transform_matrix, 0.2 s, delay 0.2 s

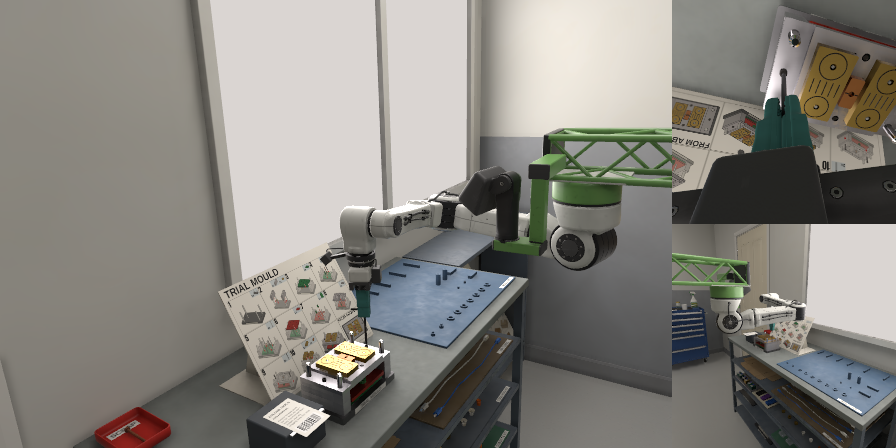R 760 269 178, -1 -1 -100, -42 91 0, 4. Base. Camera 116 1240 717, 57 -78 -26, -81 -58 -6
matrix: -0.909 -0.417 -0.010 0.760 -0.417 0.909 -0.007 0.269 0.012 -0.002 -1.000 0.178; gripper: 0.004
base: 0.000 0.000 0.000

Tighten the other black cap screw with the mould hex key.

matrix: -0.561 -0.828 -0.005 0.759 -0.828 0.561 -0.011 0.269 0.012 -0.002 -1.000 0.168; gripper: 0.000
